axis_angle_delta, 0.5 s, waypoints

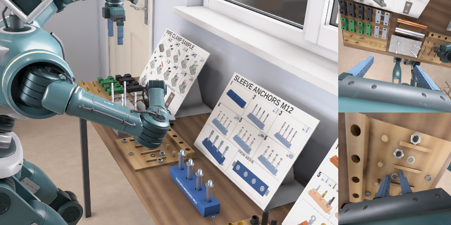R 440 -66 784, -1 -1 -100, -88 -47 1, 25. L 402 253 1089, 0 0 -100, 0 -100 0, 110. Base. Camera -84 -1330 1547, 38 82 -42, 92 -40 4

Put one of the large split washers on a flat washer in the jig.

right position: 0.0 0.0 -0.1; rotation: -0.54 -0.84 -0.01 0.5; gripper: 0.2
left position: 0.0 0.0 0.0
base: 0.0 0.0 0.0
